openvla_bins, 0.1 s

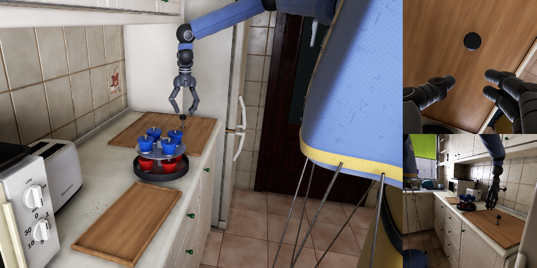R -86 -126 1429, -4 92 38, 99 -3 17, 46, tips 0 -35 176, 15 33 178, -15 33 178. Base. Camera 1462, 4 -93 -38

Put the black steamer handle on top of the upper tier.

125 125 140 128 116 122 77 128 128 128 128 128 128 128 128 128 128 128 128
